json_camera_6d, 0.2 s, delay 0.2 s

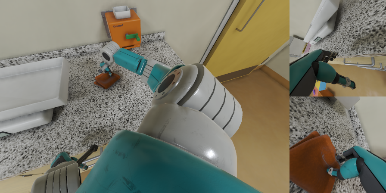R -193 -120 545, 5 58 81, -81 -46 38, 9, tips 10 13 82, 14 32 82, 2 30 84, -9 28 81, -18 59 72. L -212 198 320, 0 55 84, 90 37 -24, 63, tips 10 8 81, 14 -69 82, 3 -70 83, -8 -70 80, -19 -69 68. Camera 417, 0 -55 -84
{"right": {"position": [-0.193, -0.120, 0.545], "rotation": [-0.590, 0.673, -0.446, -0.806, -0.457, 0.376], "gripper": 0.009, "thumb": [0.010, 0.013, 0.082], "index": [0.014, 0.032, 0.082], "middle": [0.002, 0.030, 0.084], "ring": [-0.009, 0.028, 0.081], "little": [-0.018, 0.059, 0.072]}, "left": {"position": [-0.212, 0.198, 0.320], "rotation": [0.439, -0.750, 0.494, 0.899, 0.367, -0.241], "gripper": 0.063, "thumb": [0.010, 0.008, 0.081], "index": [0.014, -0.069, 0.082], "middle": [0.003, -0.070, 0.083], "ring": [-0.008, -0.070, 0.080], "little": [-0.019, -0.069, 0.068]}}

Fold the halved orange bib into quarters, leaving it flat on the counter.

{"right": {"position": [-0.188, -0.130, 0.524], "rotation": [-0.590, 0.673, -0.446, -0.806, -0.457, 0.376], "gripper": 0.000, "thumb": [0.011, 0.033, 0.077], "index": [0.013, 0.024, 0.079], "middle": [0.003, 0.026, 0.080], "ring": [-0.009, 0.028, 0.081], "little": [-0.018, 0.056, 0.073]}, "left": {"position": [-0.212, 0.198, 0.320], "rotation": [0.439, -0.751, 0.493, 0.899, 0.368, -0.240], "gripper": 0.063, "thumb": [0.010, 0.008, 0.081], "index": [0.014, -0.069, 0.082], "middle": [0.003, -0.070, 0.083], "ring": [-0.008, -0.070, 0.080], "little": [-0.019, -0.069, 0.068]}}
